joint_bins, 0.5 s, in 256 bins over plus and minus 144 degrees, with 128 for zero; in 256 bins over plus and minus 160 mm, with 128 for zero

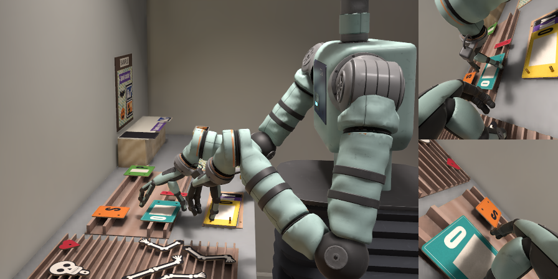R joints 34 12 -45 99 30 -105 91, 472 -23 36, 4 0 -100, 100 -5 4, 81, tips 13 -18 99, 17 95 102, 3 98 101. L joints 8 23 -22 135 59 -107 38, 347 120 86, 1 0 -100, -79 61 0, 32, tips 13 -17 104, 20 -62 105, 6 -62 105. Torso joints 284. Base. Camera 260 1084 505, 8 -97 -25, -100 -9 2

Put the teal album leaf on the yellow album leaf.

128 128 127 127 127 130 128 255 128 130 129 128 123 130 127 126 129 128 128 128 128 128 128 128 102 128 128 128 128 128 128 128 128 128 128 128 128 128
